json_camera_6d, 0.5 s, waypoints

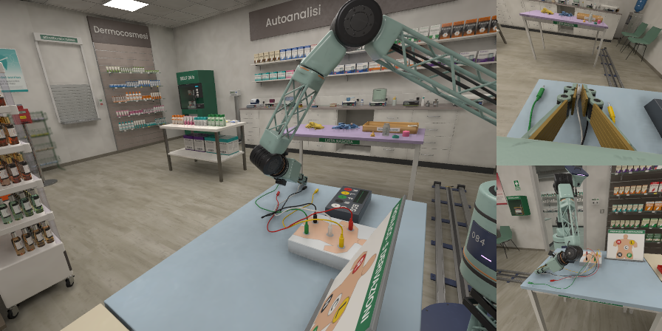R 247 68 1125, 55 27 79, 79 14 -60, 10. Camera 451, -6 -95 -30
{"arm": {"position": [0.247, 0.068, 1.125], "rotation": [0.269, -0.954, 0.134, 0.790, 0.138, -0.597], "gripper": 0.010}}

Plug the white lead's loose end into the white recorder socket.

{"arm": {"position": [0.221, -0.010, 1.107], "rotation": [0.321, -0.911, 0.260, 0.787, 0.104, -0.608], "gripper": 0.000}}
